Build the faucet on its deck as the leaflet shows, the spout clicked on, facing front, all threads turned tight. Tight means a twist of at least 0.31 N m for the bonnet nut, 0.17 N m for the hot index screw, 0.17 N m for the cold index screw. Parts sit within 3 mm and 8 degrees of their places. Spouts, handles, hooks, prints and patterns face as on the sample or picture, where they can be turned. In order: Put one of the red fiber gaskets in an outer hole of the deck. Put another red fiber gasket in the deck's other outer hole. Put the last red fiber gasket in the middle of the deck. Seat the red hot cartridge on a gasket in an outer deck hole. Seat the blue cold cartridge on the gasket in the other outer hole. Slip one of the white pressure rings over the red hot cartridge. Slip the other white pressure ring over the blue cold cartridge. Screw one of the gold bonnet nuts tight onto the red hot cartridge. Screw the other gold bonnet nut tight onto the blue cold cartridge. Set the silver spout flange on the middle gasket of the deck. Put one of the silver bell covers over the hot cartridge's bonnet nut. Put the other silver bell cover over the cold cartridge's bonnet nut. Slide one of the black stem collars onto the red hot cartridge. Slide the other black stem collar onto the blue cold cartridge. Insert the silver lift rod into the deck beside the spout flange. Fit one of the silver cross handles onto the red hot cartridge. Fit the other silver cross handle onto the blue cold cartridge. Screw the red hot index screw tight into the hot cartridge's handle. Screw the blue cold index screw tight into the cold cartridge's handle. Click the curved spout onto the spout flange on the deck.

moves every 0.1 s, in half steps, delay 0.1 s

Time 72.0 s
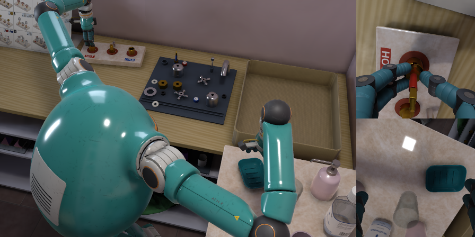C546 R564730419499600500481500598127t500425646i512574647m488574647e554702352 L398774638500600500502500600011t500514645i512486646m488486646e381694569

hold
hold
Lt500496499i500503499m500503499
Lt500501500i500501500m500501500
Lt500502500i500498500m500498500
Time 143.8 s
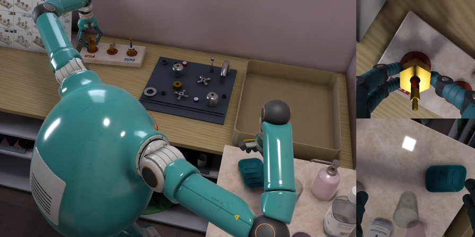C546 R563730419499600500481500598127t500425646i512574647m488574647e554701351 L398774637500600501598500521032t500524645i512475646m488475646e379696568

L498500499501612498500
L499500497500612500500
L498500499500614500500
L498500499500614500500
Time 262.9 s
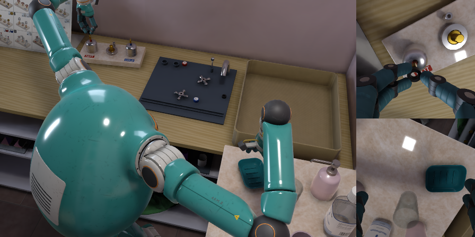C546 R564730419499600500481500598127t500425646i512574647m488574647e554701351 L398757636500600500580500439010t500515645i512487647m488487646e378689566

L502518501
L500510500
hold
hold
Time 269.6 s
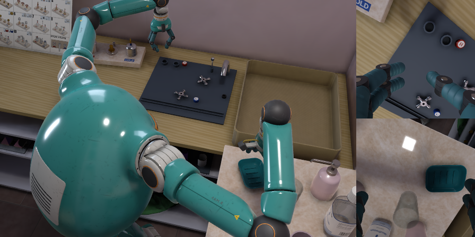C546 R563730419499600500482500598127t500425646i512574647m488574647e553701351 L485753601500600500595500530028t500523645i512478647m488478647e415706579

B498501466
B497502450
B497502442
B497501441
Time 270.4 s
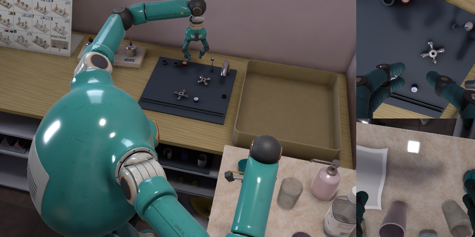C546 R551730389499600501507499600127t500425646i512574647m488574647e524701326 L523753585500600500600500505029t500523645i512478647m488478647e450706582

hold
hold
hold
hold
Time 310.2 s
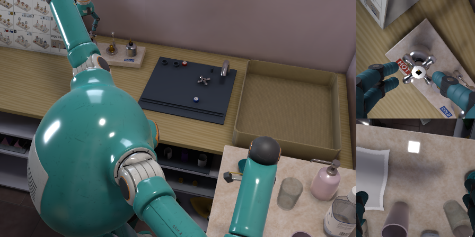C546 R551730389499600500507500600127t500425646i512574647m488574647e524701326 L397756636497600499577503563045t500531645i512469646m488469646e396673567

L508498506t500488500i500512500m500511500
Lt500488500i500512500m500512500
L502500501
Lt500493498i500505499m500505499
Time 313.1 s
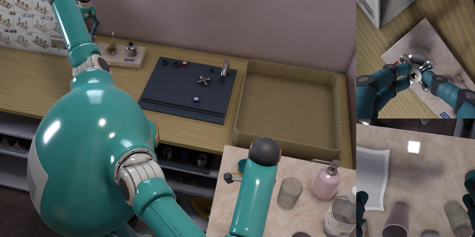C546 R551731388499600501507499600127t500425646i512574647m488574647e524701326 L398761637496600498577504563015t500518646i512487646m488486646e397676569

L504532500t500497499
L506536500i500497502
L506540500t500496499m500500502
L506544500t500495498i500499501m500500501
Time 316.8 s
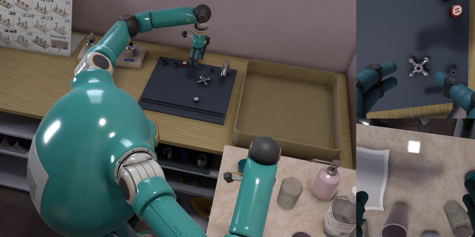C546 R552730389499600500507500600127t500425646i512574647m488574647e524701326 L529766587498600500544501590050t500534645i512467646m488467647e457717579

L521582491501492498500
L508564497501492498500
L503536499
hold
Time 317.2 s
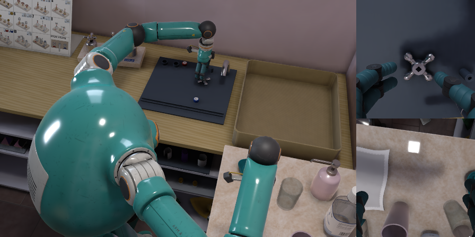C546 R551730389499600500507500600127t500425646i512574647m488574647e524701326 L532780586499600500539500592050t500534645i512467646m488467647e459723578

hold
L502512501
L504524500499498497500
L503526499
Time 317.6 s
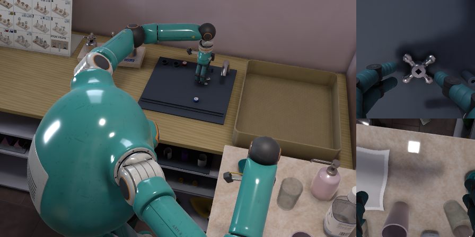C546 R551730389499600500507500600127t500425646i512574647m488574647e524701326 L532783586500600500539500592050t500534645i512467646m488467647e459724577

L500522500
hold
L500504500
hold
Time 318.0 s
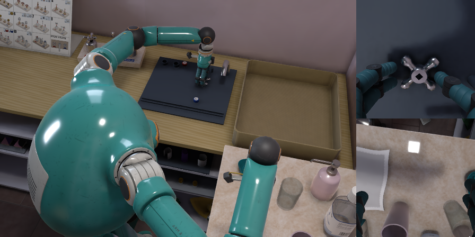C546 R551730389499600500507500600127t500425646i512574647m488574647e524701326 L532786586500600500538500592050t500534645i512467646m488467647e459726577

hold
L500502500
L500504500
L500506500
L500508500
L500508500
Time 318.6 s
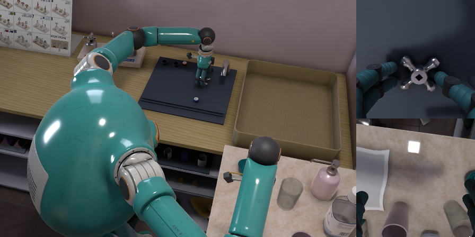C546 R551730389499600500507500600127t500425646i512574647m488574647e524701326 L532787586500600500538500592050t500534645i512467646m488467647e459726577

L500508500
L500506500
L500500500t500495500i500504500m500505500
hold
Li500504500
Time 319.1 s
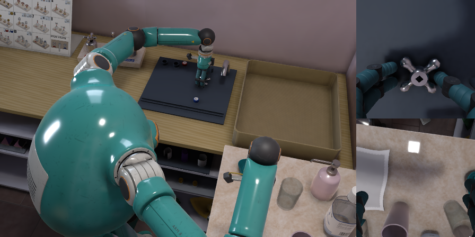C546 R551731389499600500507500600127t500425646i512574647m488574647e524701326 L532788586500600500538500592045t500532645i512469646m488470646e459726577

Lt500495500i500504500m500505500
Lt500495500i500504500m500505500
Lt500495500i500504500m500505500
Lt500495500i500504500m500505500
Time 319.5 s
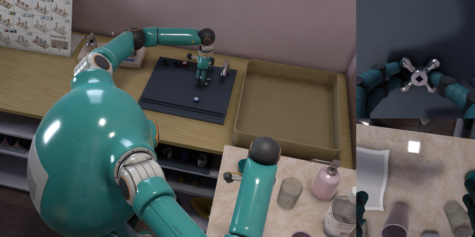C546 R551730389499600500507500600127t500425646i512574647m488574647e524701326 L532788586500600500538500592036t500527645i512474646m488475647e459726577

Lt500495500i500504500m500505500
Lt500501500i500504500m500501500
Lt500492497i500505499m500506498
Lt500481493i500512496m500513495
Lt500472488i500519493m500520492
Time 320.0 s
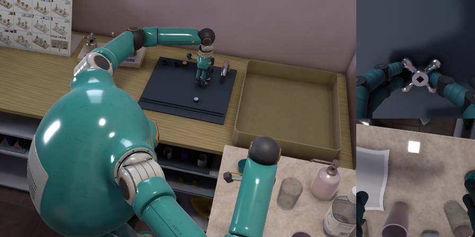C546 R551730389499600500507500600127t500425646i512574647m488574647e524701326 L532787586500600500538500592032t500526646i512476646m488477647e459726577

Lt500474489
L500488500t500480492i500516495m500516495
L500466500t500483494i500514496m500514496
L497440503500502500500
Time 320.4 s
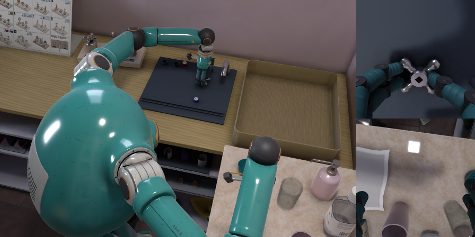C546 R551730389499600500507500600127t500425646i512574647m488574647e524701326 L532786585500600500538500592029t500523644i512476646m488478646e459725577

L489416506500506500500
L475404514500510500500t500480493i500516495m500517495
L456400523500512500500t500478491i500518494m500519494
L437410533499512502500t500475490i500520493m500520493
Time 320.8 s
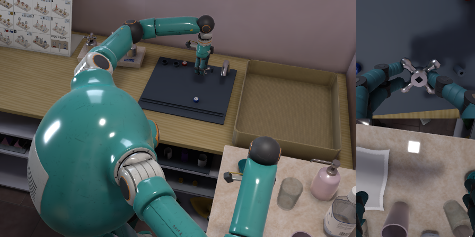C546 R551730389499600500507500600127t500425646i512574647m488574647e524701326 L529768588500600500543500590029t500523645i512476646m488478646e454716580

L421424541499514502500
L408442546500514500500
L402458550500516500500
L398470553500516500500
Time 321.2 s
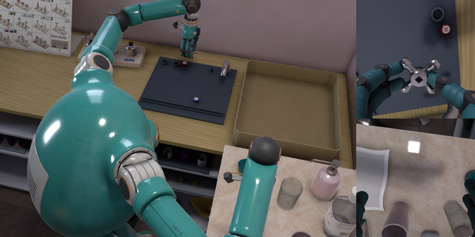C546 R551730389499600501507500600127t500425646i512574647m488574647e524701326 L511752597500600500552500585028t500523645i512477646m488478646e436706584

L396480553499516502500
L394486554499516502500
L394492554500516500500
L394496554500516500500
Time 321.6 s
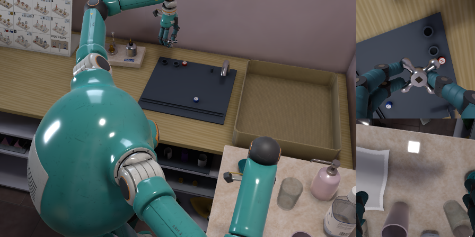C546 R551730389499600501507500600127t500425646i512574647m488574647e524701326 L488748608500600500562500578028t500523645i512477646m488478646e416694581

L392500553499516502500t500478491i500519494m500519494
L393502556499516502500t500483494i500514495m500514495
L393500556500516500500t500482493i500515495m500515495
L397504551500514500500
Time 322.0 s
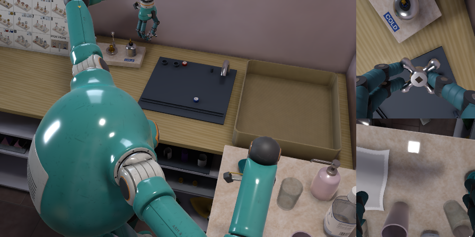C546 R551730389499600501507500600127t500425646i512574647m488574647e524701326 L465748620499600500572501570029t500523645i512476646m488478646e406678574

L408514546500514500500t500483494i500514495m500514495
L429528536500514500500
L459536520500512500500
L484532508500508500500i500514496
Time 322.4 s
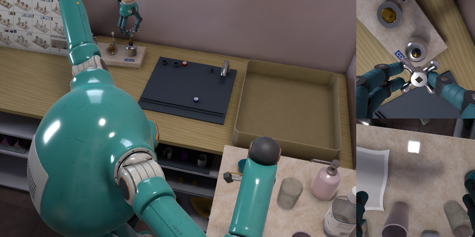C546 R551730389499600500507500600127t500425646i512574647m488574647e524701326 L447752629500600500578500562029t500523645i512476646m488478646e404675571

L496518500
hold
hold
hold
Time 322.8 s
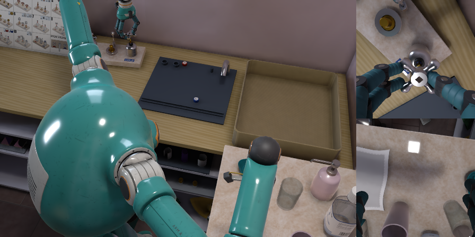C546 R551730389499600500507500600127t500425646i512574647m488574647e524701326 L446755629500600500580500560029t500523645i512476646m488478646e404675572

L502510501502496501500
L504520502502494501500
L502516501500496500500
hold
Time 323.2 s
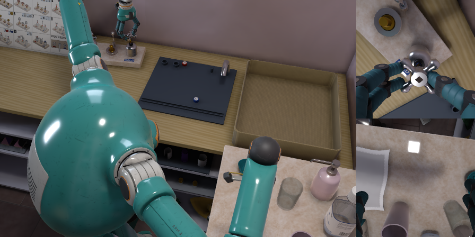C546 R551730389499600500507500600127t500425646i512574647m488574647e524701326 L446758629499600500578500562029t500523645i512476646m488478646e405676572

hold
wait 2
L503500499
L503502499
L501506498
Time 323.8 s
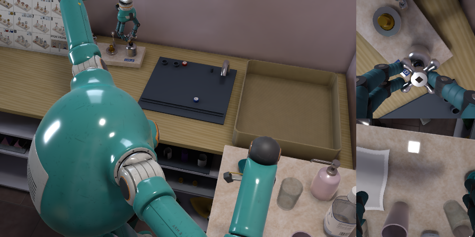C546 R551730389499600500507500600127t500425646i512574647m488574647e524701326 L446758629499600500578500563029t500523645i512476646m488478646e405676572

L500508500
L500510500
L500510500
L500514500t500480493i500517495m500516495
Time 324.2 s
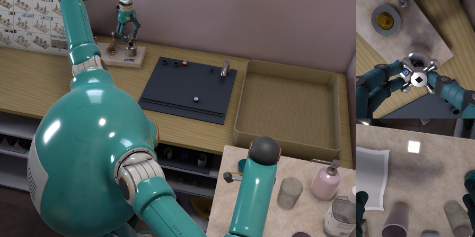C546 R551730389499600500507500600127t500425646i512574647m488574647e524701326 L446759629500600500578500563029t500523645i512476646m488478646e405677573

L500516500t500478492i500519494m500518494
L500518500t500476490i500521493m500520493
L500520500
L500520500
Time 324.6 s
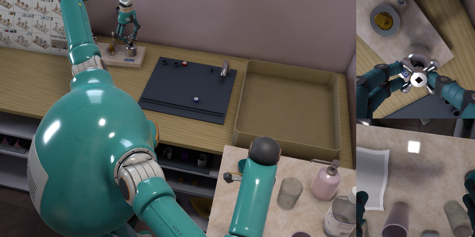C546 R551731389499600501507500600127t500425646i512574647m488574647e524701326 L446761629500600501578500563028t500522645i512476646m488478646e405678573

L500520500
L500522500
L500522500
L500522500
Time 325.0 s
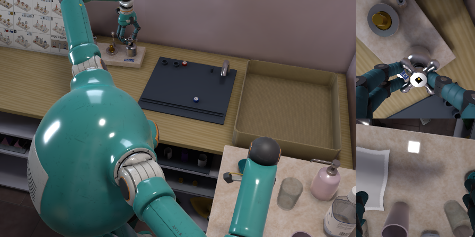C546 R551731389499600501507500600127t500425646i512574647m488574647e524701326 L446763629500600501578500563028t500522645i512476646m488478646e405678573

L501522498
L501522498
L500518500
L500500500500500500500
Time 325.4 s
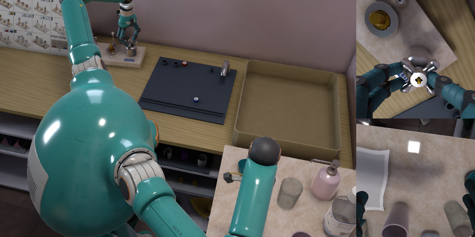C546 R551730389499600501507500600127t500425646i512574647m488574647e524701326 L446765629500600501578500563028t500522644i512476646m488478646e405679574

hold
hold
L500502500
hold
hold
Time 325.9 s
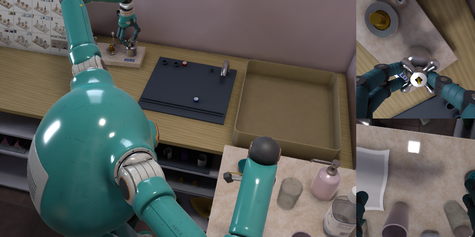C546 R551730389499600500507500600127t500425646i512574647m488574647e524701326 L446765629500600501578500563031t500524645i512475646m488476646e405679574

Lt500480492i500518494m500518494
Lt500491497i500508498m500508498
Lt500501500i500499500m500499500
Lt500502500i500498500m500498500
Lt500503500i500497500m500497500
Lt500503500i500496500m500496500
Lt500506500i500495500m500494500
hold
Li500498500m500497500
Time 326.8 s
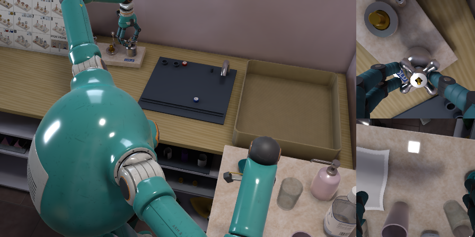C546 R551730389499600500507500600127t500425646i512574647m488574647e524701326 L446765629500600501578500563041t500529645i512470646m488471646e405679574

hold
hold
hold
L500476500t500501501
L507452499500496500500t500497501i500504500m500504500
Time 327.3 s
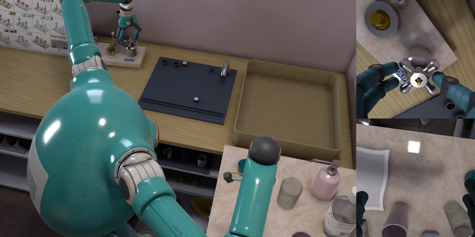C546 R551730389499600500507500600127t500425646i512574647m488574647e524701326 L446763629500600501578500563045t500531645i512469646m488470647e405678573

L540446493500480500500t500496500m500505500
L577454486500460500500t500495500i500505500
L605474482500446500500t500499500i500500501m500501500
L619490479500440500500t500493498i500505499m500505499
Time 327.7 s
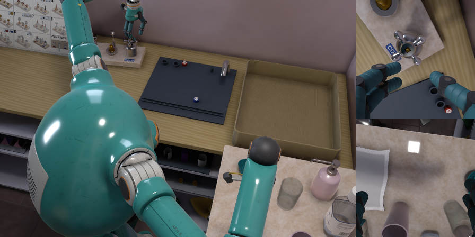C546 R551730389499600500507500600127t500425646i512574647m488574647e524701326 L461754627500600501559499581037t500527645i512473646m488474646e408683576

L626500478503434499500t500498500i500502500m500502500
L626504478503428499500t500493499i500506499m500505499
L623514479503426499500t500502501i500499501m500499501
L621526478503426499500t500502501i500500501
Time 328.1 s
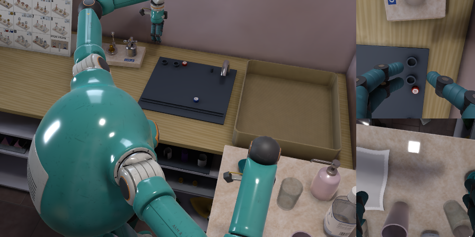C546 R551730389499600500507500600127t500425646i512574647m488574647e524701326 L488755622500600502511498599028t500523645i512477646m488477646e424703583

L612546479503426497500
L598564482502426496500
L573582486502430496500
L547588491502436496500
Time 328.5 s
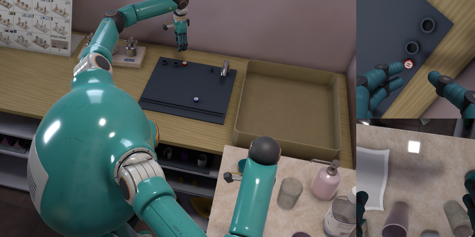C546 R551730389499600500507500600127t500425646i512574647m488574647e524701326 L509768618500600504458497591033t500525646i512476647m488476647e442715583

L524576495502442496500
L507556499502452496500
L500530500501472498500
hold
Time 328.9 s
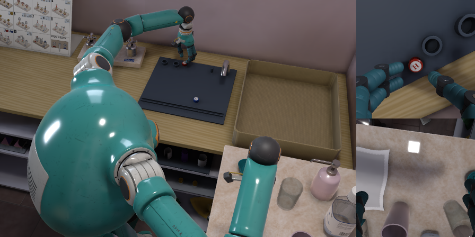C546 R551730389499600500507500600127t500425646i512574647m488574647e524701326 L512781618501600505430497572033t500525646i512476647m488476647e445721582

hold
L496510498
L494520498
L496522498
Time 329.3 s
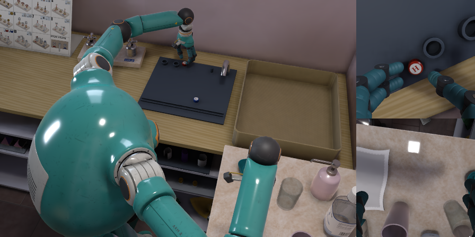C546 R551730389499600500507500600127t500425646i512574647m488574647e524701326 L511783618501600505430497571033t500525646i512476647m488476647e444722582

L498518499501500498500
hold
L500502500
hold
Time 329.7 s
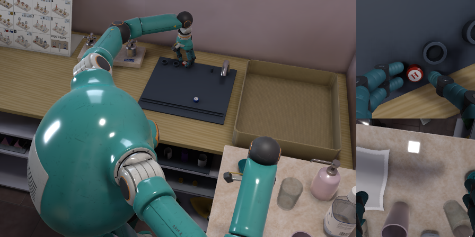C546 R551730389499600500507500600127t500425646i512574647m488574647e524701326 L511785618502600505430497571033t500525646i512476647m488476647e444723582

hold
L500502500
L500504500
L500506500
L500506500
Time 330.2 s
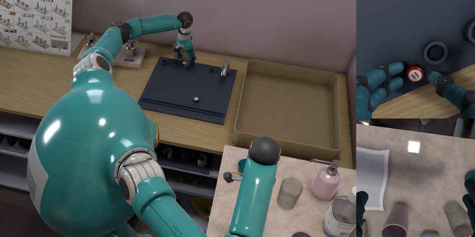C546 R551730389499600500507500600127t500425646i512574647m488574647e524701326 L511786618502600505430497571033t500525646i512476647m488476647e444723581

L500506500
L500508500
L500508500
L500500500i500499500
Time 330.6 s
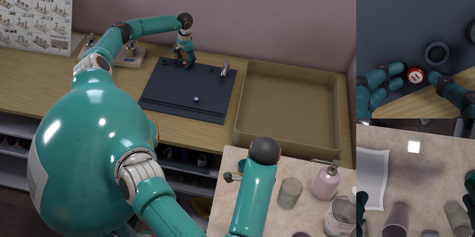C546 R551730389499600501507500600127t500425646i512574647m488574647e524701326 L511787617502600505430498571032t500525646i512477647m488476647e444724581

hold
L499500502
hold
hold
hold
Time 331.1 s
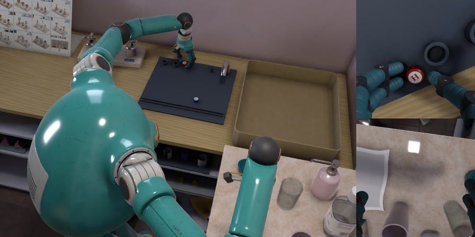C546 R551730389499600500507500600127t500425646i512574647m488574647e524701326 L511787618502600505430498571033t500525646i512476647m488476647e444723581

Lt500494500i500505500m500506500
hold
Li500505500m500506500
Lt500494500i500505500m500506500
Lt500494500i500505500m500506500
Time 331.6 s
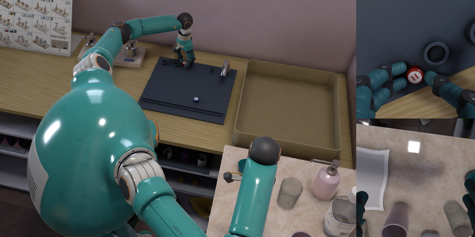C546 R551730389499600500507500600127t500425646i512574647m488574647e524701326 L511787618502600505430497571021t500519646i512481647m488482647e444723581

Li500505500m500506500
Lt500500499i500502500m500501500
Lt500495498i500504499m500505498
Lt500489495i500507497m500508496
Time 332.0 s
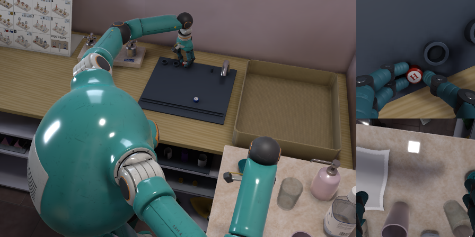C546 R551730389499600500507500600127t500425646i512574647m488574647e524701326 L511787618502600505430497571017t500518646i512483647m488484648e444723581

Lt500485494i500510496m500511495
hold
hold
L498476499
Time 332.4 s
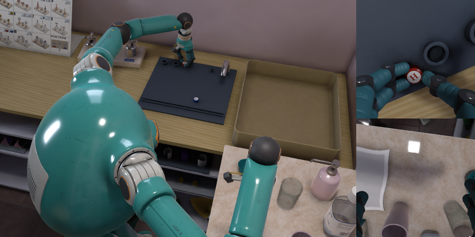C546 R551730389499600500507500600127t500425646i512574647m488574647e524701326 L511787618502600505430497571014t500516645i512484646m488485646e444723581

L496450500
L489426506500488500500
L476412512498474499500
L456408519498466499500
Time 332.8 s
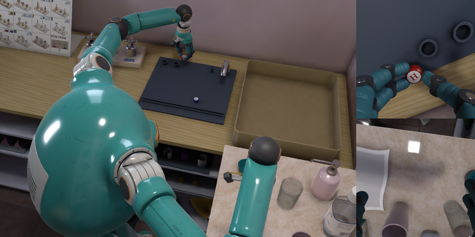C546 R551730389499600500507500600127t500425646i512574647m488574647e524701326 L508772619502600505424498565014t500516645i512484646m488485646e441717583

L433414527498460499500
L415430534496456500500
L404446539496454500500
L396464542496454498500
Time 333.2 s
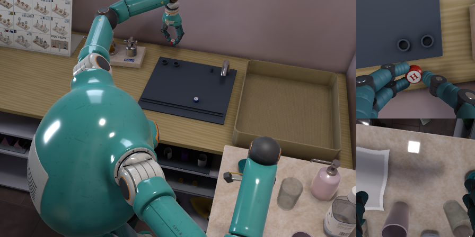C546 R551730389499600501507500600127t500425646i512574647m488574647e524701326 L491757626501600503407499537014t500516645i512484646m488485646e428706584

L394474543496452498500
L391484544497452501500
L391490544497454501500
L399496541497456501500
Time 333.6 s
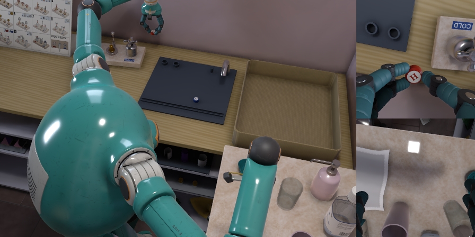C546 R551730389499600501507500600127t500425646i512574647m488574647e524701326 L468752635500600502400500503014t500516645i512484646m488485646e415697581

L412498535497458501500
L430500528497464501500
L451500519499470502500
L474502511499482502500
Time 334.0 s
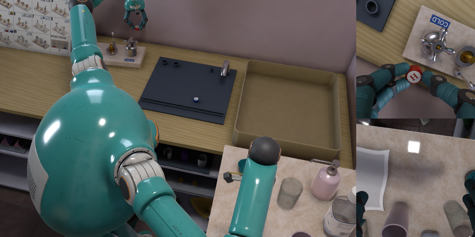C546 R551730389499600501507500600127t500425646i512574647m488574647e524701326 L452752641500600500403500475014t500516645i512484646m488485646e410691579

hold
L500500500
hold
B500500501
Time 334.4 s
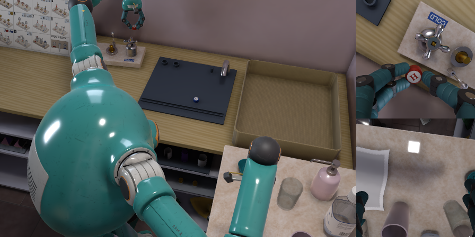C546 R551730389499600500507500600127t500425646i512574647m488574647e524701326 L451752641499600500404499472014t500516645i512484646m488485646e410692579

B499500510
B499501527
L500500500501500498500 B498501544
B497502556
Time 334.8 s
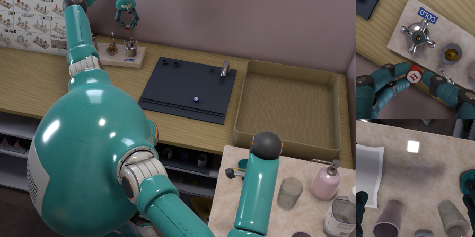C546 R555730397499600500500500600127t500425646i512574647m488574647e532701332 L436752642500600500406500466014t500516645i512484646m488485646e400691576

B497502559
B497501555
B498501544
B499501527
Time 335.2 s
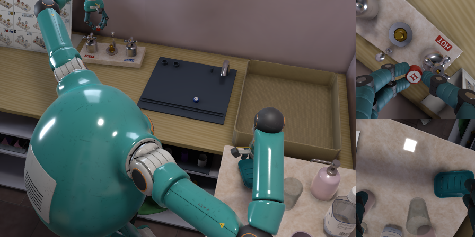C546 R559730416499600500484500599127t500425646i512574647m488574647e547701348 L402752638500600500413500451014t500516645i512484646m488485646e377691568

hold
hold
hold
hold
